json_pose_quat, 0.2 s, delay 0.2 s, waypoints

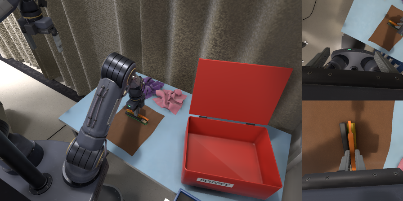R 432 -300 39, 0 0 -100, 93 -37 0, 11. L 374 48 450, 0 0 -100, 0 -100 0, 110. Base. Camera -248 -506 868, 69 13 -72, 18 -98 0
{"right": {"position": [0.432, -0.300, 0.039], "rotation": [0.001, -0.829, -0.560, 0.002], "gripper": 0.011}, "left": {"position": [0.374, 0.048, 0.450], "rotation": [0.000, -1.000, 0.000, 0.001], "gripper": 0.110}, "base": [0.000, 0.000, 0.000]}

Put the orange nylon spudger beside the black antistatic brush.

{"right": {"position": [0.432, -0.300, 0.033], "gripper": 0.009}, "left": {"position": [0.374, 0.049, 0.449]}, "base": [0.000, 0.001, 0.000]}
